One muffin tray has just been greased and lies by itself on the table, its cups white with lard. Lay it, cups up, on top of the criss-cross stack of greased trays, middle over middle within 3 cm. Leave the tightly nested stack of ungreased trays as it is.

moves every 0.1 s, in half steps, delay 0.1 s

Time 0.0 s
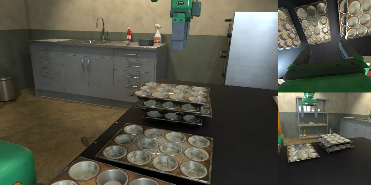C518 R531521405499600500534500594094e470435383

hold
R501502502502502499500
R502506506505504496500
R505516514511508494500
R509528521517514489496
R509542528522522486500
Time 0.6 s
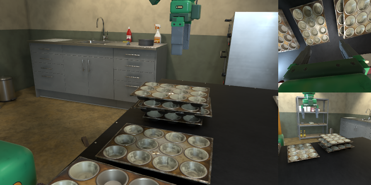C518 R532524408504600507540492591090e469436381

R514548535527526482500
R513554538530530480500
R513554538531534479495
R514550535529536478500
R513550533526538478500
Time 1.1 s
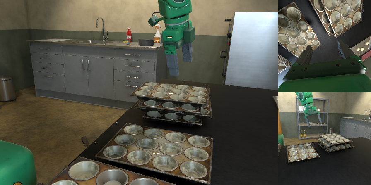C518 R536539418526592528559462571085e465440378

R509550528526540478500
R508546524523540477496
R505546519521542479500
R499544516520542480500
R497540512517544479500
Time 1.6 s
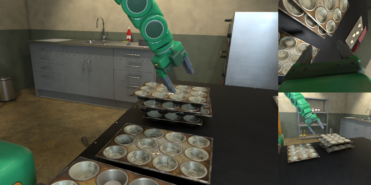C518 R538552424554579531570438535081e460449384

R493538508514546479496
R486534501511546482500
R478534494509546483500
R472530493508544484500
R466528488505542486500
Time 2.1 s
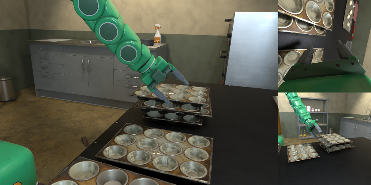C518 R534561424575565511566425499077e448460406

R466522488502536489500
R480510493501522492497
Re488510517
Re513492490
Re518490484
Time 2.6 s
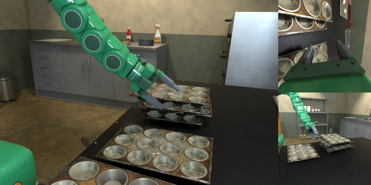C518 R529564422580561498560421487074e437467419

Re519490483
R484506495499514496500e507500502
R456516485498532491496e487514530
R431524475496544491500
R419526469491548492496
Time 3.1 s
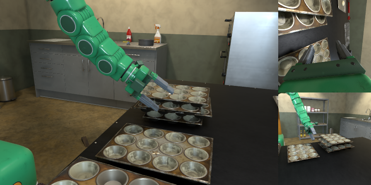C518 R521566419580557482553418477070e438467421

R408528465488548491500
R400524461487544490500
R399522459487542492500
R400520458487540492497
R405522461487536492500e489542546
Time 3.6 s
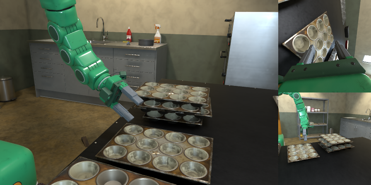C518 R495572409570547447535412468065e437475431

R412524464487532492500
R423522468488526494500
R439518476492520496500
R457514483493516498500
R473510488496512498500
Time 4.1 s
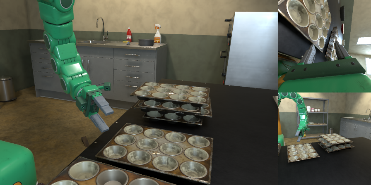C518 R477577401559538429524408471065e435484439

R485506494
R493502498
hold
hold
R502506499496500498500
R503514498491500494500
